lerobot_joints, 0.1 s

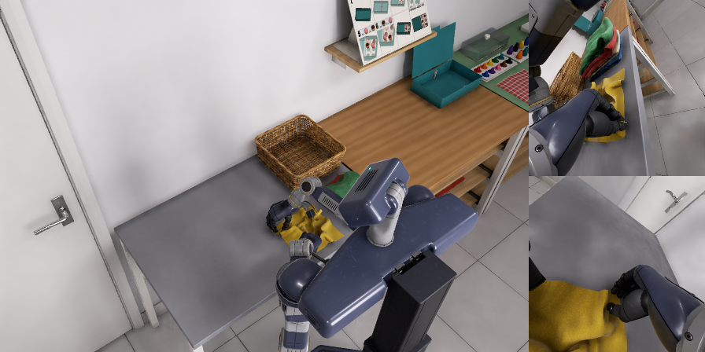R joints 16 30 -28 69 47 -75 -60, 532 -83 816, 1 3 -100, 38 93 3, 17, tips 16 31 125, 21 63 125, 4 63 126, -13 64 121, -28 65 109. L joints -33 5 -9 98 12 -62 -31, 363 -97 822, 17 -1 -98, -36 93 -7, 0, tips 15 -40 126, 20 -53 126, 3 -50 127, -12 -47 122, -28 -49 109. Torso joints 618. Base. Camera -398 676 2389, 55 -41 -73, -60 -80 0
{"right_j1.pos": 16.1, "right_j2.pos": 30.4, "right_j3.pos": -28.4, "right_j4.pos": 68.6, "right_j5.pos": 47.1, "right_j6.pos": -75.0, "right_j7.pos": -60.4, "right_grip.pos": 18, "right_thumb_x.pos": 15.5, "right_thumb_y.pos": 30.8, "right_thumb_z.pos": 124.9, "right_index_x.pos": 21.3, "right_index_y.pos": 62.7, "right_index_z.pos": 125.2, "right_middle_x.pos": 4.0, "right_middle_y.pos": 62.7, "right_middle_z.pos": 125.5, "right_ring_x.pos": -12.6, "right_ring_y.pos": 63.6, "right_ring_z.pos": 121.3, "right_little_x.pos": -27.6, "right_little_y.pos": 65.3, "right_little_z.pos": 109.1, "left_j1.pos": -33.5, "left_j2.pos": 4.6, "left_j3.pos": -8.7, "left_j4.pos": 97.8, "left_j5.pos": 12.4, "left_j6.pos": -61.8, "left_j7.pos": -30.8, "left_grip.pos": 0, "left_thumb_x.pos": 14.8, "left_thumb_y.pos": -40.0, "left_thumb_z.pos": 126.1, "left_index_x.pos": 20.0, "left_index_y.pos": -52.6, "left_index_z.pos": 126.2, "left_middle_x.pos": 3.4, "left_middle_y.pos": -49.8, "left_middle_z.pos": 126.8, "left_ring_x.pos": -12.3, "left_ring_y.pos": -47.1, "left_ring_z.pos": 121.8, "left_little_x.pos": -28.0, "left_little_y.pos": -49.4, "left_little_z.pos": 109.1, "t1.pos": 617.5, "forward.pos": 0.0, "left.pos": 0.0, "turn_left.pos": 0.0}

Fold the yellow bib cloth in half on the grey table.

{"right_j1.pos": 16.4, "right_j2.pos": 29.9, "right_j3.pos": -28.3, "right_j4.pos": 68.4, "right_j5.pos": 47.3, "right_j6.pos": -74.8, "right_j7.pos": -61.2, "right_grip.pos": 6, "right_thumb_x.pos": 14.5, "right_thumb_y.pos": 37.8, "right_thumb_z.pos": 123.9, "right_index_x.pos": 21.3, "right_index_y.pos": 59.5, "right_index_z.pos": 125.1, "right_middle_x.pos": 4.0, "right_middle_y.pos": 56.7, "right_middle_z.pos": 124.5, "right_ring_x.pos": -12.6, "right_ring_y.pos": 59.6, "right_ring_z.pos": 121.3, "right_little_x.pos": -27.6, "right_little_y.pos": 60.3, "right_little_z.pos": 109.1, "left_j1.pos": -33.5, "left_j2.pos": 4.7, "left_j3.pos": -8.6, "left_j4.pos": 97.8, "left_j5.pos": 12.4, "left_j6.pos": -61.9, "left_j7.pos": -30.8, "left_grip.pos": 0, "left_thumb_x.pos": 17.4, "left_thumb_y.pos": -64.6, "left_thumb_z.pos": 117.3, "left_index_x.pos": 19.5, "left_index_y.pos": -38.9, "left_index_z.pos": 121.2, "left_middle_x.pos": 4.5, "left_middle_y.pos": -41.8, "left_middle_z.pos": 122.7, "left_ring_x.pos": -12.0, "left_ring_y.pos": -47.0, "left_ring_z.pos": 121.6, "left_little_x.pos": -27.9, "left_little_y.pos": -50.1, "left_little_z.pos": 109.1, "t1.pos": 617.2, "forward.pos": 0.0, "left.pos": -0.2, "turn_left.pos": 0.0}
